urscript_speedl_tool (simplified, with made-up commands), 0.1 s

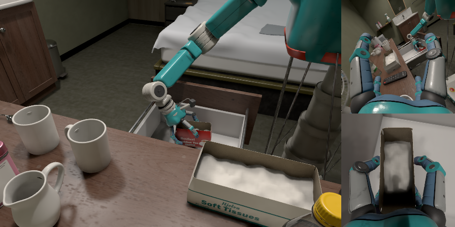R 77 600 698, 60 79 -9, -66 43 -61, 89, tips 0 -50 124, 48 0 124, 0 52 123, -52 0 124. L 522 208 272, -86 8 50, 47 -27 84, 126, tips 0 73 123, 73 0 123, 0 -73 123, -73 0 123. Camera 1224, 1 59 81, 100 -1 0

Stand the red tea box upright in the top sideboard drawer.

right: speedl(in_tool([-0.013, 0.015, 0.020, 0.00, 0.00, 0.00]), a=5)
right: rq_move(107)
right: set_thumb([0.000, 0.000, 0.000])
right: set_index([0.000, 0.000, 0.000])
right: set_middle([0.000, 0.000, 0.000])
right: set_ring([0.000, 0.000, 0.000])
left: speedl(in_tool([0.000, 0.000, 0.000, 0.00, 0.00, 0.00]), a=5)
left: rq_move(0)
left: set_thumb([0.000, 0.000, 0.000])
left: set_index([0.000, 0.000, 0.000])
left: set_middle([0.000, 0.000, 0.000])
left: set_ring([0.000, 0.000, 0.000])
